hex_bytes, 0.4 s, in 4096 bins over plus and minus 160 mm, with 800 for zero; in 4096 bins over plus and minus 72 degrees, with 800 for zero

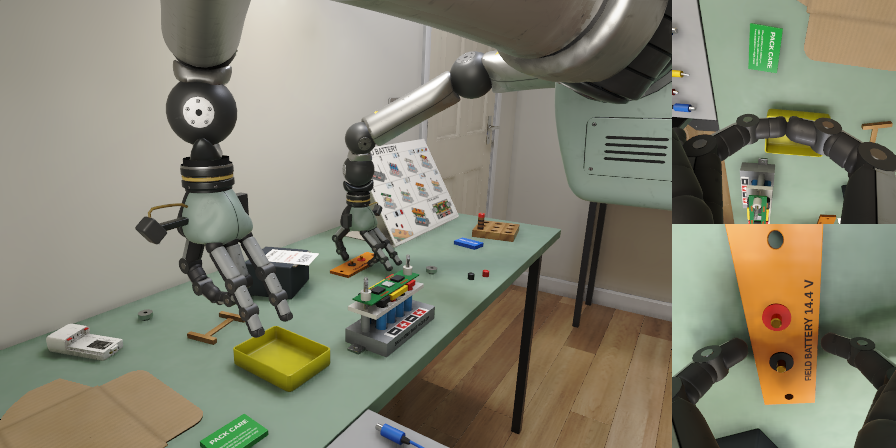R 53 414 1123, 0 100 1, 81 0 -58, 58, tips 0 -38 136, 23 103 129, 0 37 137, -23 103 129. L -148 253 538, 1 100 -1, -80 1 60, 0, tips 0 10 128, 23 -91 138, 0 -4 130, -23 -91 138. Base. Camera 428, 0 27 96, 100 1 0

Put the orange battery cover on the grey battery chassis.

7FF7FF8548008008008AC80080B7EF8008008008007F97F3800800800800800800800800800FFF800800800800800800800800800800800800800800800
